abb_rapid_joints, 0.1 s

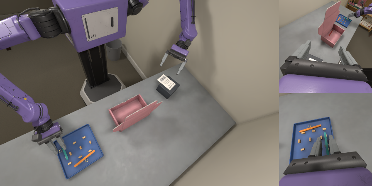R joints 110 98 44 113 28 32 44, 512 -475 62, 74 -6 -67, -7 -100 1, 26. L joints 159 38 1 115 47 -42 79, 514 194 255, 35 -75 -56, -91 -42 0, 94. Torso joints 708. Base. Camera 720 -294 777, -29 41 -87, 60 78 16
T_ROB_R: MoveAbsJ [110.0,97.7,44.0,113.1,28.4,32.0,44.2], vmax, fine, tool0;
T_ROB_R: g_MoveTo 26.4;
T_ROB_L: MoveAbsJ [159.0,37.8,0.7,115.1,46.8,-41.9,79.2], vmax, fine, tool0;
T_ROB_L: g_MoveTo 94.0;
Set_torso [708.1];
Set_base [0.0,0.0,0.0];

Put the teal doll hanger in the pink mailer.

T_ROB_R: MoveAbsJ [109.9,90.2,38.4,107.5,20.7,26.8,59.2], vmax, fine, tool0;
T_ROB_L: MoveAbsJ [159.2,37.9,0.6,115.2,46.7,-41.9,79.2], vmax, fine, tool0;
Set_base [0.1,0.0,0.0];
